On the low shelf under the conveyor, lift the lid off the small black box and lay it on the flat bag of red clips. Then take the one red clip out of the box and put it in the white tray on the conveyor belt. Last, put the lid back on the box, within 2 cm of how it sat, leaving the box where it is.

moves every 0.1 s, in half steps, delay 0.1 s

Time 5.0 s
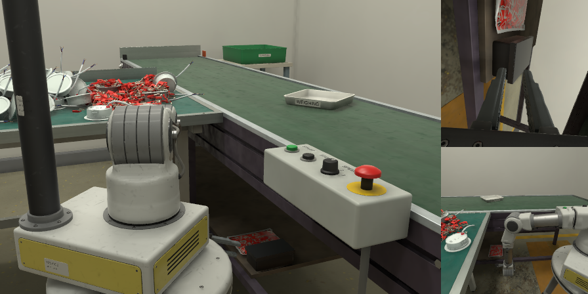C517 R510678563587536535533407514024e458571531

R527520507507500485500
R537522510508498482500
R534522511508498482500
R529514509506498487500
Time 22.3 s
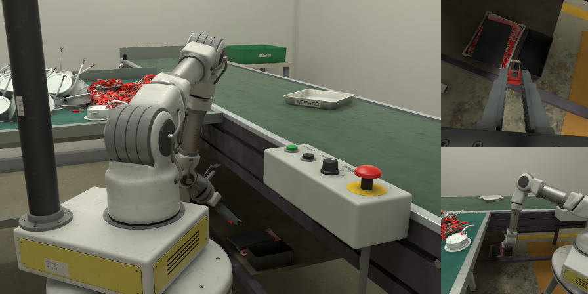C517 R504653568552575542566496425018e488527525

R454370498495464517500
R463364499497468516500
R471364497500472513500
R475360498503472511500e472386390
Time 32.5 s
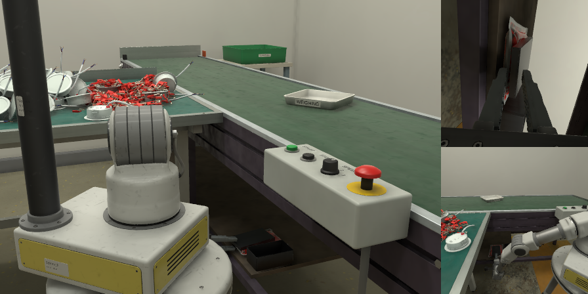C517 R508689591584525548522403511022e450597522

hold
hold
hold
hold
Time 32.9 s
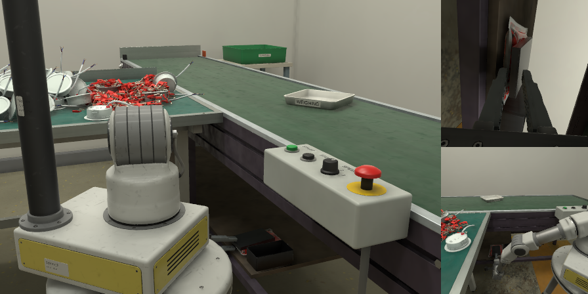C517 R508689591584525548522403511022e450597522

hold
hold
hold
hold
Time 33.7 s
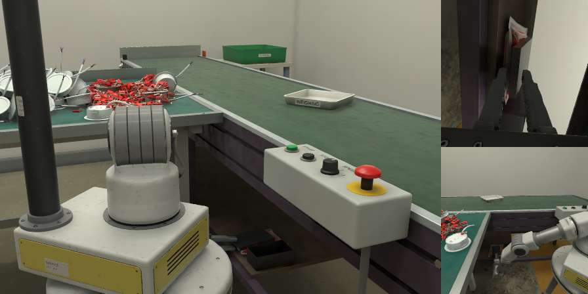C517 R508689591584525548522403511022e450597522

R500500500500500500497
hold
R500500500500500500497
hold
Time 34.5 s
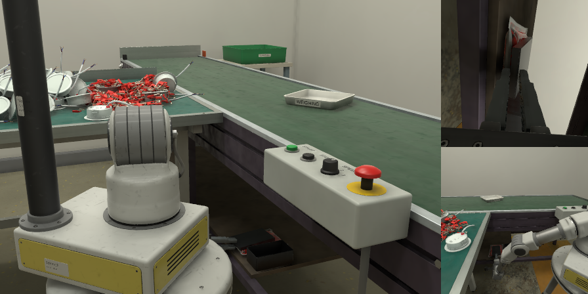C517 R508689591584525548522403511012e450597522

R500496500501500498497
R500486500504500495500
R501474498505500491500
R503462497506500489500
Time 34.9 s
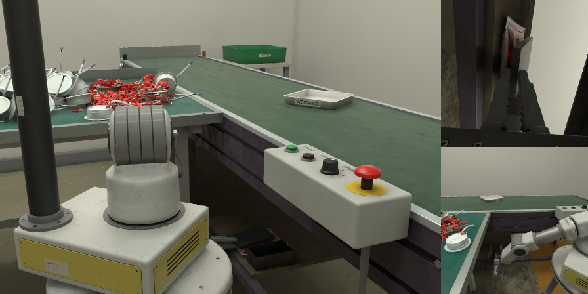C517 R508687591585522548520402509012e450597522

R508448488507502490500
R514434477508502488500
R525440455506506494500
R539466429501510504500e485438520
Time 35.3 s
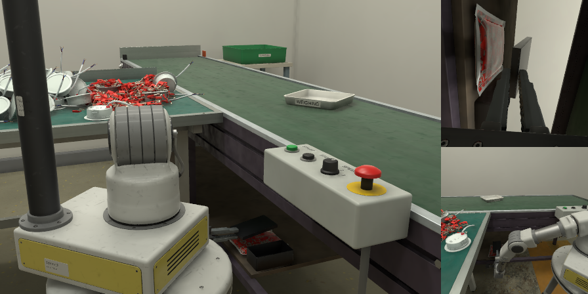C517 R510676588586513548513401505012e447590524

R546488414498514514500
R544498413497514516500
R536502432498512514500
R527502448496510511500
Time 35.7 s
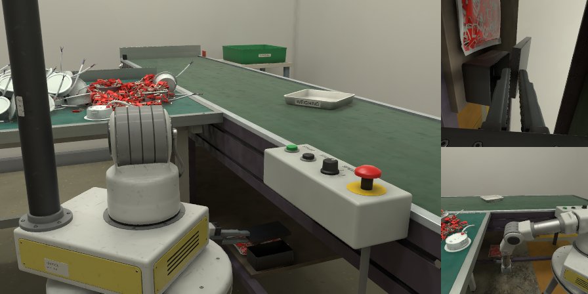C517 R519673572589522541522402504012e446578528

R517502467498508508500
R507500483
hold
hold
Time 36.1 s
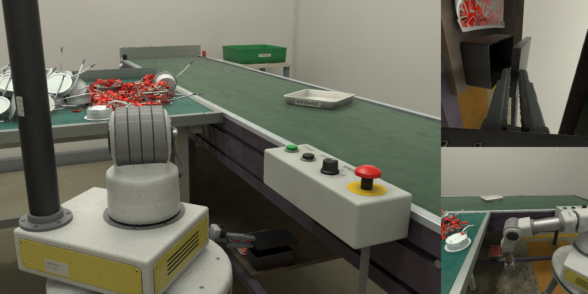C517 R522673566589526537526404505012e448574530

hold
R500504500499500508500
R502512501498498525500
R501514504497498529500
R499510508
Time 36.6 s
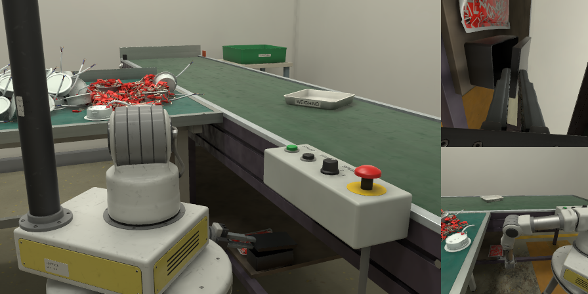C517 R522675566586535538536407505012e449571530

R495506509498500506500
R496504507
R497504503498500499500
R496506499492498498500
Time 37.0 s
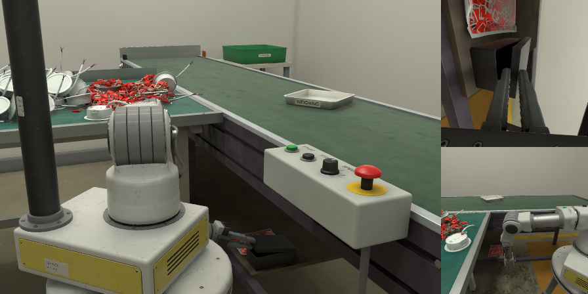C517 R521676567584540537540409506012e451568531

R495506496489496494500
R493506496487496494500
R494508494489498494500
R497508497495500494500
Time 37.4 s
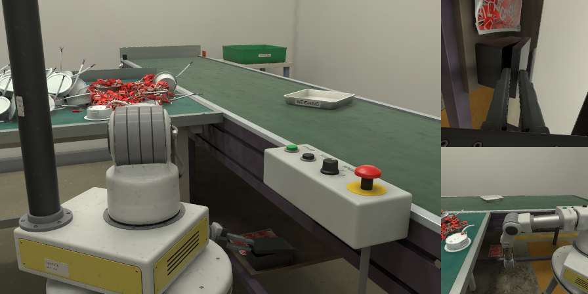C517 R520677567585540536537408514012e450569531

R499510497500500494500
R498510499502500492500
R500510500504500493500
R500510500504500493500
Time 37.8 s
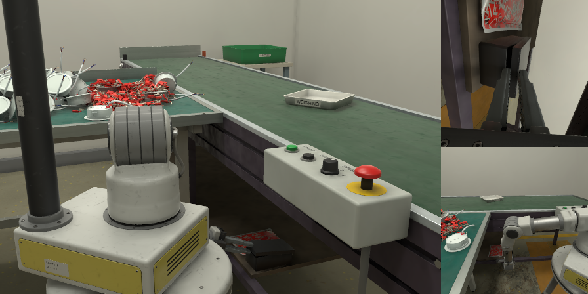C517 R520679566586536536533407514012e449573530

R500510500502500492500
R500510500502500492500
R500510500502500492500
R500512500502500492500
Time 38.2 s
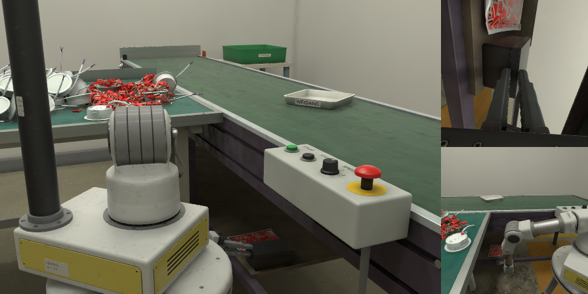C517 R520681566588530536528405512012e449579529

R500512500502500492500
R498512499504500493500
R498508499
R500504500501498498500
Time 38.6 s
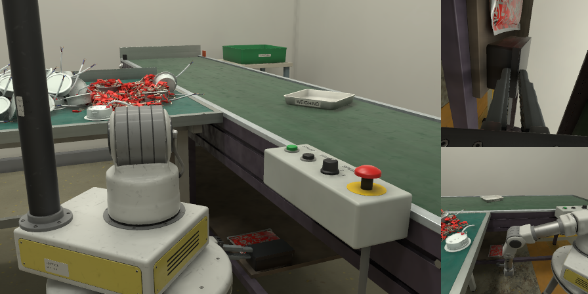C517 R520684566590524537522403509012e448585527

hold
R500502500
hold
R500502500500502500538
hold
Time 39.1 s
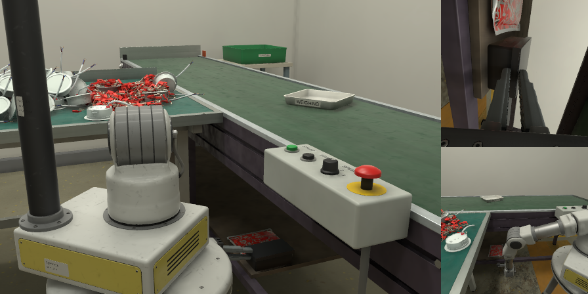C517 R520684566590523538522403509012e448586526

R500500500500500500500
hold
hold
hold
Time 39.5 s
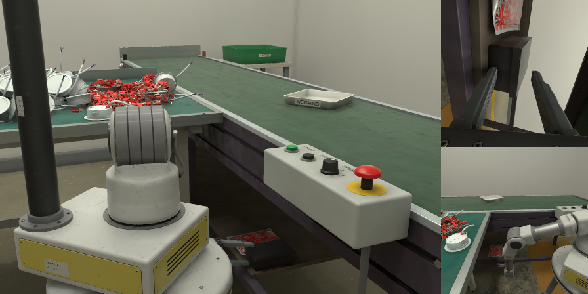C517 R520684566590523537522403509050e448586526

hold
R492498498
R482494492
R470488488499500504500
R465482485494500511500
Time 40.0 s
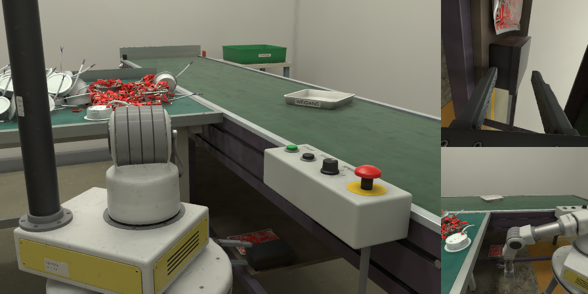C517 R518683565590524537522403509050e447586526

R455472482491500520500e474420517
R447462477488502530500e478392518
R443460476488502532500
R450466478489502528500
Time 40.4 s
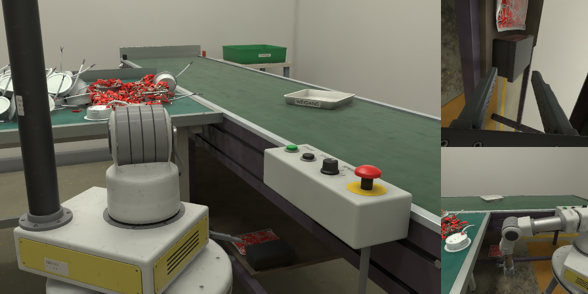C517 R508677561585540535537408515050e442571529

R467480483493500517500
hold
hold
hold
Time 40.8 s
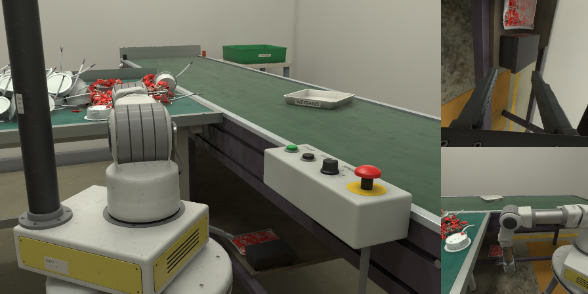C517 R502673558580550534546413519050e442557530

hold
hold
hold
hold
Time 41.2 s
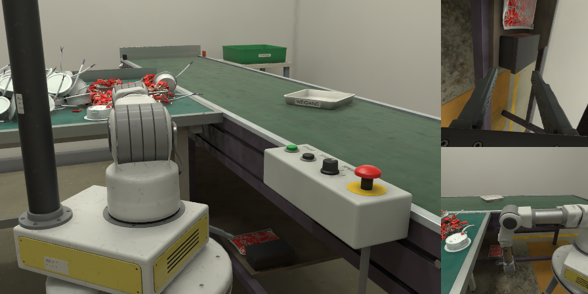C517 R502673559580549533546413519050e442557530

hold
hold
hold
hold
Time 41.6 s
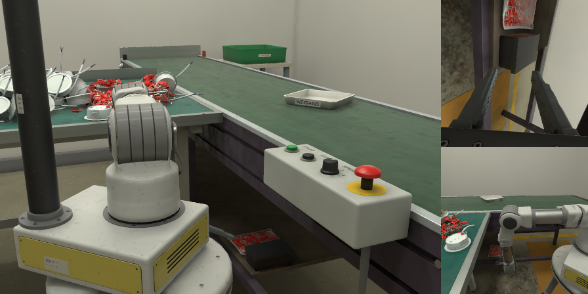C517 R502673559580549533546413519050e442557530

done
